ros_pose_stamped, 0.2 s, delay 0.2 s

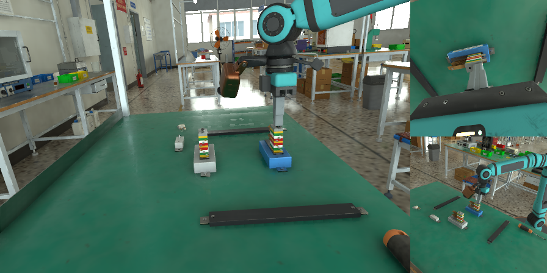R 658 -273 116, 0 1 -100, -20 98 1, 0. Base. Camera 714 396 314, 18 -93 -33, -98 -17 -6
pose: {position: {x: 0.6585, y: -0.2732, z: 0.1158}, orientation: {x: 0.102, y: -0.995, z: -0.003, w: 0.000}}
gripper: {position: 0.0000}
base: {forward: 0.0000, left: 0.0000, turn_left: 0.000}

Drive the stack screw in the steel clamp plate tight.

pose: {position: {x: 0.6584, y: -0.2740, z: 0.1113}, orientation: {x: -0.411, y: -0.912, z: -0.001, w: 0.001}}
